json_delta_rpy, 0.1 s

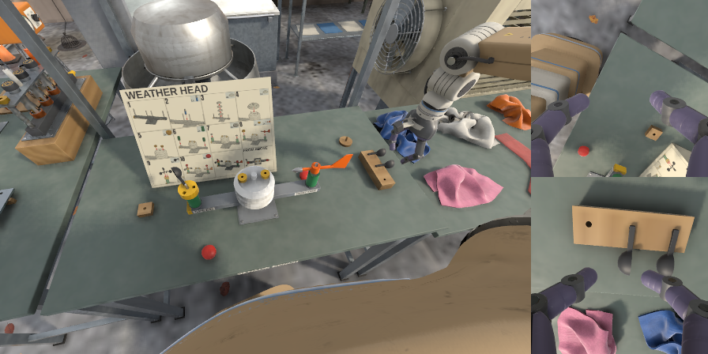R 351 -582 103, 0 0 -100, 99 -13 0, 41, tips 0 -29 146, 0 28 146. L 322 407 253, 0 0 -100, 94 34 0, 56, tips 0 37 146, 0 -36 146. Base. Camera 84 -28 596, 55 -22 -81, -37 -93 0

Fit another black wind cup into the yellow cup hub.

{"right": {"position": {"x": -0.9, "y": -3.6, "z": -2.5}, "rotation": {"roll": 0.3, "pitch": 0.1, "yaw": -0.8}}}
